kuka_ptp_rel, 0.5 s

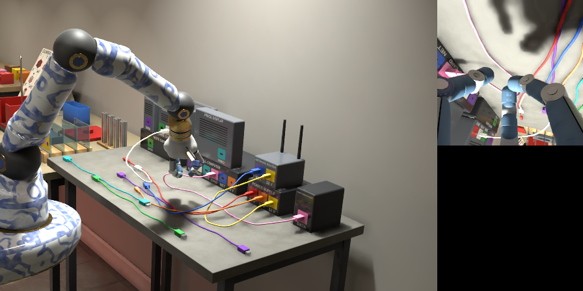R joints 73 28 61 113 2 42 -161, 504 -70 89, 29 36 -88, -80 60 -2, 13, tips 0 -30 146, 6 2 145, -7 3 146. Torso joints 414. Base. Camera -424 -1419 653, 59 75 -28, 80 -60 6

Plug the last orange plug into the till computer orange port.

PTP_REL {A1 5.03, A2 11.43, A3 17.12, A4 10.21, A5 -20.37, A6 0.14, A7 6.94}
GRIP(9.2)
